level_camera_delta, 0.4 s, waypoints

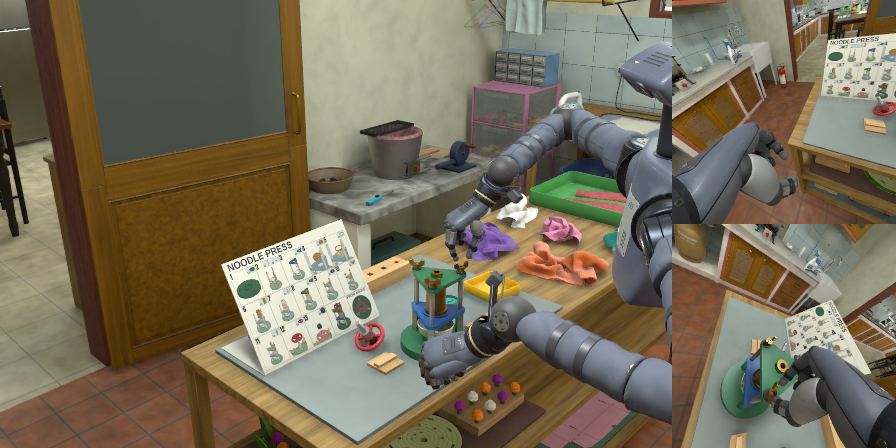R 283 725 1584, 1 100 1, -97 1 -25, 9, tips 15 30 124, 15 64 125, 6 44 71, -10 39 64, -22 38 58. L 168 743 1106, 4 91 42, 100 0 -9, 15, tips 15 -26 124, 15 -68 125, 7 -43 74, -10 -40 66, -22 -39 59. Base. Camera 978, -1 37 93, 100 3 0

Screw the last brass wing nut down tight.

R498500501500436500501t500500500i500499500m500500502r500501502l501500502 L500500500500500500501t500500500i500500500m500500500r500500500l500500500 B500500500
